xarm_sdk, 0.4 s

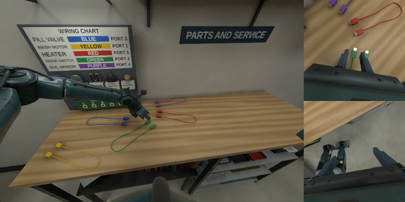R 271 -375 303, 0 0 -100, 0 -100 0, 110. L 546 69 62, 34 -37 -87, -73 -68 0, 34. Base. Head 4 36. Camera 117 6 489, 81 6 -59, 7 -100 0
right.set_servo_cartesian([270.5, -374.9, 303.1, 180.0, 0.0, 0.0])
right.set_gripper_position(850)
left.set_servo_cartesian([546.3, 69.4, 62.4, 180.0, -30.1, -47.0])
left.set_gripper_position(264)
base.move(0.0, 0.0, 0.0)
head.move(4.0, 36.0)

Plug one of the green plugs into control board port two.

left.set_servo_cartesian([543.5, 67.8, 33.3, 180.5, -30.4, -47.7])
